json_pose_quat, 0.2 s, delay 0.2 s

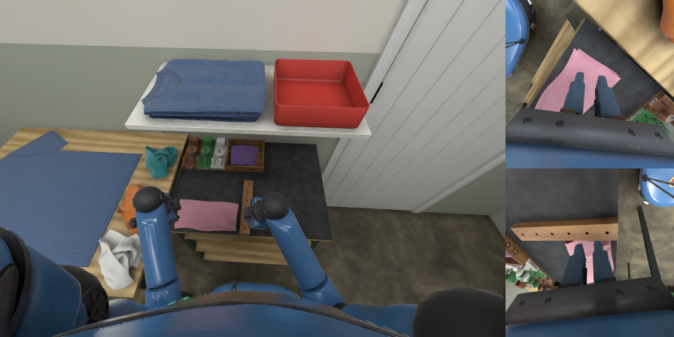R 386 27 93, 23 30 -93, -97 0 -24, 15. L 388 311 81, 22 7 -97, 86 45 23, 20. Head 3 54. Camera 103 4 794, 58 3 -81, 5 -100 0
{"right": {"position": [0.386, 0.027, 0.093], "rotation": [0.191, -0.705, 0.682, 0.025], "gripper": 0.015}, "left": {"position": [0.388, 0.311, 0.081], "rotation": [0.078, 0.517, 0.848, 0.088], "gripper": 0.020}, "head": [0.051, 0.950]}

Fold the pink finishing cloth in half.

{"right": {"position": [0.395, -0.012, 0.098], "rotation": [0.193, -0.702, 0.681, 0.075]}, "left": {"position": [0.399, 0.315, 0.082], "rotation": [0.073, 0.398, 0.913, 0.044], "gripper": 0.023}, "head": [0.053, 0.949]}
